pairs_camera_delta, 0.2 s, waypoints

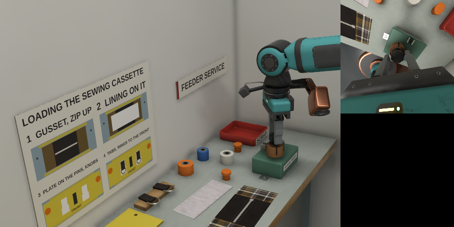R 292 62 1269, 7 92 38, -6 -38 92, 42. Camera 661, -7 -93 -37

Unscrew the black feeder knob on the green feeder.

position x=+0 y=+0 z=+0 rotation rx=+1.6 ry=+23.0 rz=+9.7
